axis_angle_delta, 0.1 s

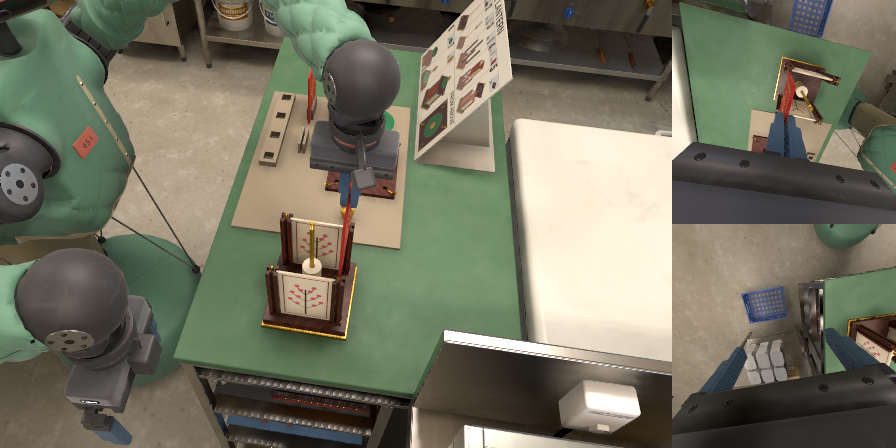R 492 -627 277, 0 0 -100, 0 100 0, 110. L 728 -342 315, 0 0 -100, -100 8 0, 3. Base. Camera 718 -836 896, -1 61 -80, 100 7 4

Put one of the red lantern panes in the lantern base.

right position: 0.0 0.0 0.0
left position: 0.0 0.1 -0.5; rotation: -0.86 -0.51 0.00 0.6; gripper: 0.0
base: 0.0 0.0 0.0
